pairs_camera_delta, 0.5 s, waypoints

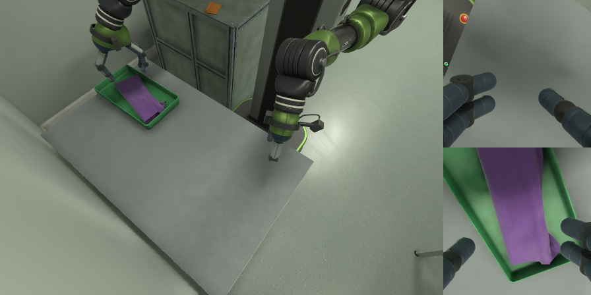R -282 -226 692, -1 50 87, 84 -46 27, 77, tips 0 -47 146, 12 47 147, -12 47 146. L 136 -1 613, -1 49 87, -24 84 -48, 38, tips 0 28 146, 12 -27 147, -12 -27 146. Base. Camera 619, 0 -49 -87

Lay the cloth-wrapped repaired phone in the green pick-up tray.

done
